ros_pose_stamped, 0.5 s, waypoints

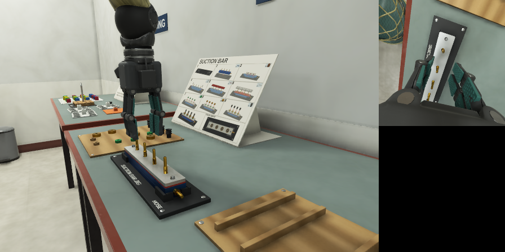R 662 -167 881, 0 0 -100, 100 -9 0, 45. Camera 421 -679 1019, 57 79 -24, 81 -59 -2
pose: {position: {x: 0.6625, y: -0.1665, z: 0.8810}, orientation: {x: 0.738, y: 0.675, z: 0.003, w: 0.000}}
gripper: {position: 0.0453}

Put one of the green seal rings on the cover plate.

pose: {position: {x: 0.7214, y: 0.0304, z: 0.8669}, orientation: {x: 0.738, y: 0.675, z: 0.000, w: 0.000}}
gripper: {position: 0.0317}
